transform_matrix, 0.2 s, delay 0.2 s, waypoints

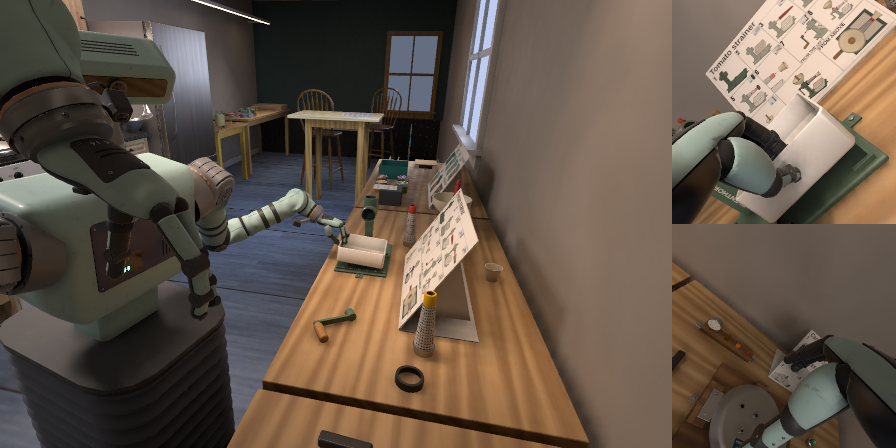R 462 -251 442, 0 0 -100, 100 0 0, 81, tips 13 -10 103, 18 89 104, 3 90 105. L 238 619 65, 34 4 -94, -91 -21 -34, 0, tips 13 -35 103, 19 -44 105, 5 -44 104. Base. Camera 695 -427 598, -38 84 -37, 91 42 2
right matrix: 0.001 1.000 -0.003 0.462 1.000 -0.001 -0.001 -0.251 -0.001 -0.003 -1.000 0.442; gripper: 0.081; thumb: 0.013 -0.010 0.103; index: 0.018 0.089 0.104; middle: 0.003 0.090 0.105
left matrix: 0.215 -0.914 0.344 0.238 -0.976 -0.213 0.044 0.619 0.033 -0.345 -0.938 0.065; gripper: 0.000; thumb: 0.013 -0.035 0.103; index: 0.019 -0.044 0.105; middle: 0.005 -0.044 0.104
base: 0.000 0.000 0.000

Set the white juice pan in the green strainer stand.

right matrix: 0.001 1.000 -0.002 0.462 1.000 -0.001 0.001 -0.252 0.001 -0.002 -1.000 0.442
left matrix: 0.212 -0.910 0.356 0.243 -0.977 -0.209 0.047 0.627 0.032 -0.357 -0.933 0.052; thumb: 0.018 -0.069 0.082; index: 0.015 -0.024 0.093; middle: 0.003 -0.023 0.089
base: 0.000 -0.001 0.000
